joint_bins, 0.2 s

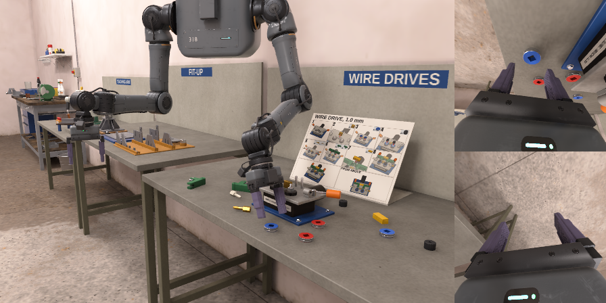R joints -2 0 17 102 10 -98 113, 407 -366 137, 4 1 -100, 65 -76 2, 94. L joints 8 18 -20 77 6 -69 61, 519 328 55, 28 29 -92, -72 69 0, 62. Torso joints 633. Base. Camera 1501 505 442, -93 -29 -21, -30 95 -1

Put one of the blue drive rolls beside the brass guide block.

128 128 128 128 128 128 128 255 130 127 125 122 132 131 131 145 128 128 128 128
